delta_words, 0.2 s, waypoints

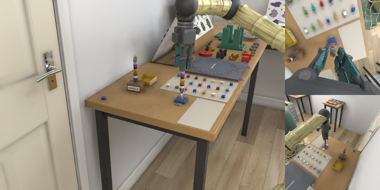R 163 397 1121, 0 100 0, 39 0 -92, 25. Base. Camera 569, 0 43 90, 100 1 0

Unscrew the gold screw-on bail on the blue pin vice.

R up 1 near 1 cw 25 B500500500
